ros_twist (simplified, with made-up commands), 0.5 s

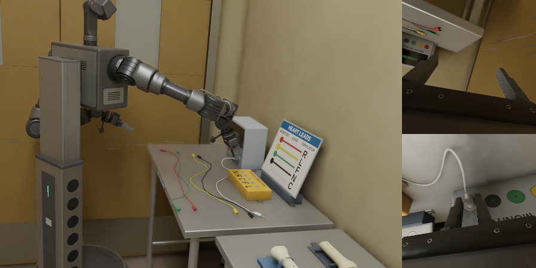R 561 -542 61, 33 -26 -91, 61 79 0, 24. L 370 68 109, 76 -44 -48, 45 89 -9, 110. Base. Camera -1125 -1531 688, 78 57 -26, 60 -79 9

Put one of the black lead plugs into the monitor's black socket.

right_twist: {linear: {x: -0.022, y: 0.018, z: 0.019}, angular: {x: 0.00, y: 0.00, z: 0.09}}
right_gripper: {position: 0.024}
left_twist: {linear: {x: 0.000, y: 0.000, z: 0.000}, angular: {x: 0.00, y: 0.00, z: 0.00}}
left_gripper: {position: 0.110}
cmd_vel: {linear: {x: 0.000, y: 0.000}, angular: {z: 0.000}}
